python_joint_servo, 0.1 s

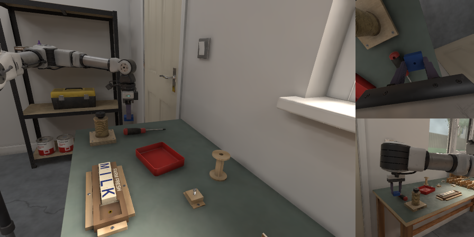R joints -78 95 93 111 86 86 157, 668 180 875, -1 1 -100, 17 99 0, 43. Torso joints 612. Base. Camera 527 -677 1170, 40 85 -34, 91 -41 5
arm.servo_j([-1.362, 1.667, 1.620, 1.940, 1.499, 1.500, 2.740])
arm.gripper.move(0.043)
torso.move(0.612)
base.move(0.000, 0.000, 0.000)

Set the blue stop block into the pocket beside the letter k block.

arm.servo_j([-1.314, 1.710, 1.576, 2.050, 1.446, 1.512, 2.389])
arm.gripper.move(0.033)
